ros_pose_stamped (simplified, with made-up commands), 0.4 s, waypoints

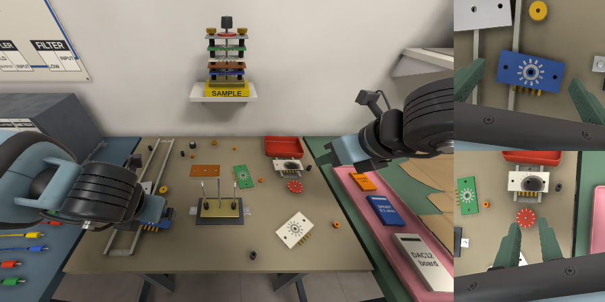R 493 -240 158, 49 12 -87, 27 -96 2, 24. L 414 196 50, 33 11 -94, -11 -98 -16, 110. Base. Head 0 43. Camera 217 0 443, 73 0 -68, 0 -100 0
right_pose: {position: {x: 0.4926, y: -0.2402, z: 0.1578}, orientation: {x: -0.956, y: -0.135, z: -0.258, w: 0.028}}
right_gripper: {position: 0.0235}
left_pose: {position: {x: 0.4139, y: 0.1961, z: 0.0499}, orientation: {x: -0.981, y: 0.069, z: -0.165, w: 0.069}}
left_gripper: {position: 0.1100}
base: {forward: 0.0000, left: 0.0000, turn_left: 0.000}
head: {pan: 0.001, tilt: 0.748}

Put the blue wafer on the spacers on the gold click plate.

right_pose: {position: {x: 0.4927, y: -0.2403, z: 0.1577}, orientation: {x: -0.956, y: -0.135, z: -0.258, w: 0.028}}
left_pose: {position: {x: 0.4136, y: 0.1960, z: 0.0476}, orientation: {x: -0.981, y: 0.068, z: -0.170, w: 0.070}}
base: {forward: -0.0001, left: 0.0000, turn_left: 0.000}
